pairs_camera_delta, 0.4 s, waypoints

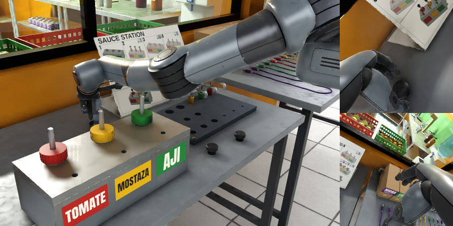R 346 -503 1258, -2 91 42, -49 -38 79, 96, tips 17 -13 122, 29 106 123, 6 107 125, -18 107 121. L -250 21 1140, -2 90 43, 30 41 -86, 56, tips 17 -10 124, 27 -82 125, 6 -82 125, -13 -40 67. Base. Camera 543, 3 -90 -43

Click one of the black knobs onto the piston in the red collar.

R: position x=+0 y=+0 z=+0 rotation rx=+0.1 ry=-0.5 rz=-0.3 ring ring_x=+0 ring_y=+0 ring_z=+0 | L: position x=+0 y=+10 z=+4 rotation rx=-0.1 ry=+0.4 rz=+0.4 grip=-4 thumb thumb_x=+0 thumb_y=-3 thumb_z=+0 index index_x=+0 index_y=+2 index_z=+0 middle middle_x=+0 middle_y=+0 middle_z=+0 ring ring_x=+0 ring_y=-1 ring_z=-1 | base forward=+0 left=+0 turn_left=+0.0
